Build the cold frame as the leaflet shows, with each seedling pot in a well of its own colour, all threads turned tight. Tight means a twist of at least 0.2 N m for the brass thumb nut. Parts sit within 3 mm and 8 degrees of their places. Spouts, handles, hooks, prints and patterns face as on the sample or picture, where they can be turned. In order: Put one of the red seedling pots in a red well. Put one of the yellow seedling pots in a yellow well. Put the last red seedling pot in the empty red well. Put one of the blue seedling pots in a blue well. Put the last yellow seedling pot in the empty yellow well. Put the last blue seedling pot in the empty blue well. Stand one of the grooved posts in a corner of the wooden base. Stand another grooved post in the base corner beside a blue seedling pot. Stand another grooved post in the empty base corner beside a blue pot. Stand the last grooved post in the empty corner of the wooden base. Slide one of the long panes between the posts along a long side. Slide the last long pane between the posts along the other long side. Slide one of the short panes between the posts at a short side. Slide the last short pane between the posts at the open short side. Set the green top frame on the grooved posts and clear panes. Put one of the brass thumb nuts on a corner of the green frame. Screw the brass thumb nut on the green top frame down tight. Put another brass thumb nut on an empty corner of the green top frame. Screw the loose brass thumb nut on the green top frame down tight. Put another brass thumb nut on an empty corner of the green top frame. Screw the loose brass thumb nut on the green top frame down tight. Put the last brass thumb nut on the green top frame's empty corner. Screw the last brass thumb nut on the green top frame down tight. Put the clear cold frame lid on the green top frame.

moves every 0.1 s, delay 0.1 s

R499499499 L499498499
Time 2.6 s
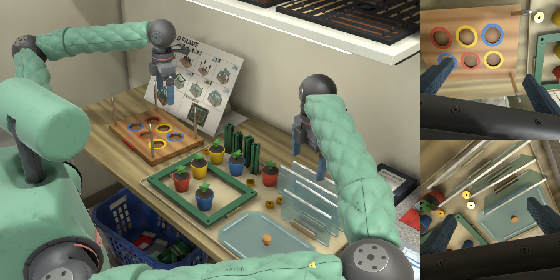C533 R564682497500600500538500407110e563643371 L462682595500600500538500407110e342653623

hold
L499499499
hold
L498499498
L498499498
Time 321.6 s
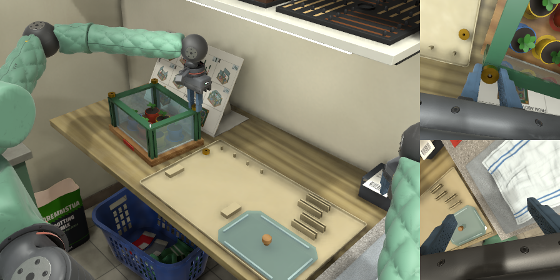C533 R596655421515594531540523411110e535654301 L487693594500600500446500584025e360636607

L499498501500539499500
L499498500500530500500e507504500
L499498500500514500500
hold
hold
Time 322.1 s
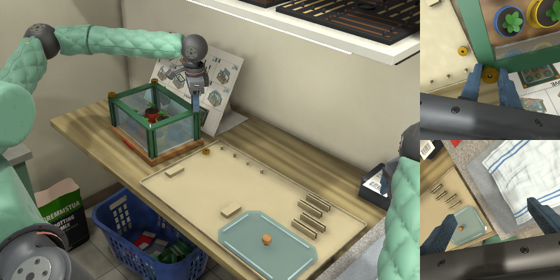C533 R596656421515594531540523411110e535654301 L487693594500600500483500599025e360638607

L499498500500501499510
hold
hold
hold
L498499500500495500500
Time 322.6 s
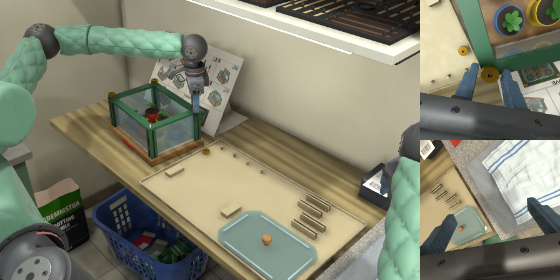C533 R596656421515594531540523411110e535654301 L487693594500600500483500599035e360638607

L498499501500477500500
L498499501500459500500e508495498
L499499500500450500500
L499498499500449500500e507494498
L499499500500449500500
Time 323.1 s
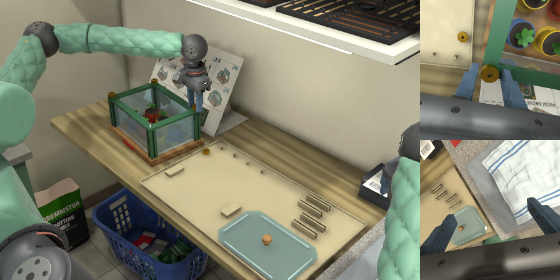C533 R596656421515594531540523411110e535654301 L487693594500600500425500566035e360635607

L498499500500449500500e507494498
L498499500500449500500
L498498500500448500500e507492497
L499499500500448500500
L499498500500449500500e508492497
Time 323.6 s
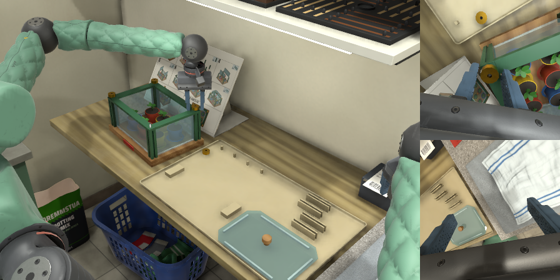C533 R596656421515594531540523411110e535655301 L487693594500600500402500480035e360631606

L499499500500448500500
L498498500500448500500e508492497
L498499500500449500500
L499498500500454500500e507493497
L499499500500471500500
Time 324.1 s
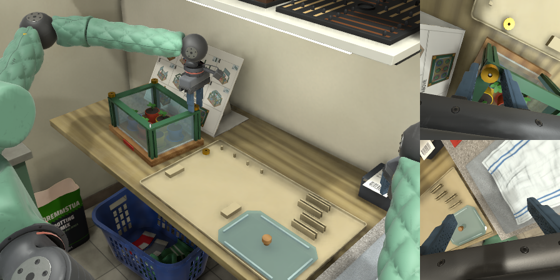C533 R596656421515594531540523411110e535654301 L487693594500600500456500410035e360627604

L498499500500489500500
hold
hold
L499498500500501500464
hold
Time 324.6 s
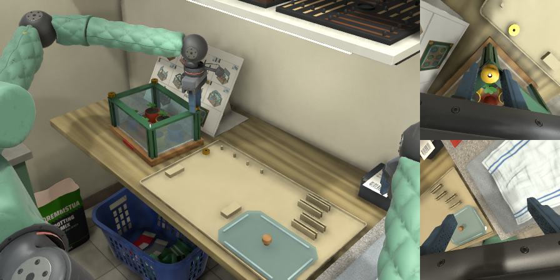C533 R596656421515594531540523411110e535654301 L487693594500600500465500406032e360626604

hold
hold
L498499500500504500500
L498499500500518500500
L498499500500533499500e506508502
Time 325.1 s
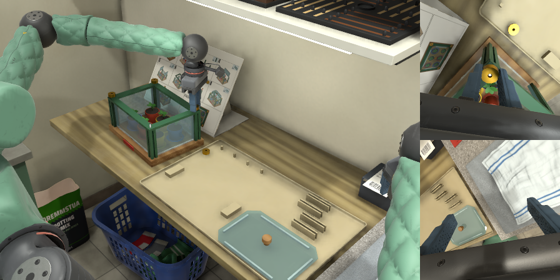C533 R596656421515594531540523411110e535654301 L487693594500600500456500410024e360627604

L499499500500541499500
L498499500500495500500e508502500
hold
hold
hold
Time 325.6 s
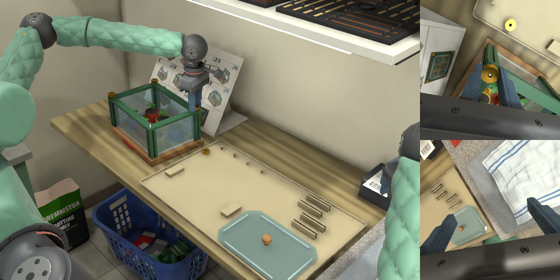C533 R596656421515594531540523411110e535654301 L487693594500600500447500415024e360628605

hold
L499499500500502500500
L499499500500505500500
L498499500500505500500
hold
hold
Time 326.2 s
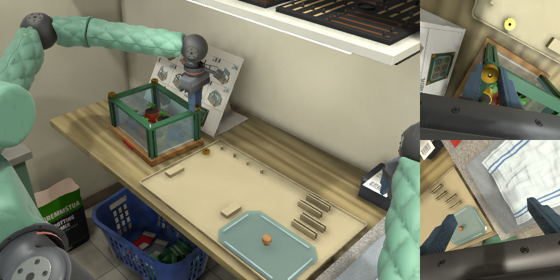C533 R596656421515594531540523411110e535654301 L487693594500600500444500417024e360628605

L498499500500501500518
hold
hold
hold
L499497500
L499489500
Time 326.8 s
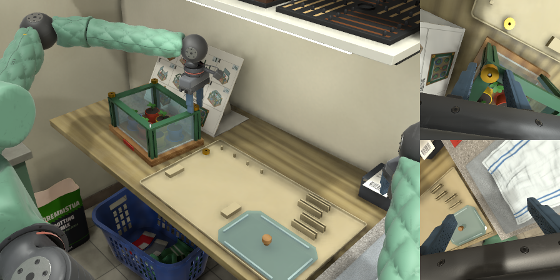C533 R596656421515594531540523411110e535654301 L487693594500600500443500418042e360628605

L499481499
L500479497500495500500
L501484495500490500500e510492496
L502490495500485500500e510492496
L501495496500482500500e509495497
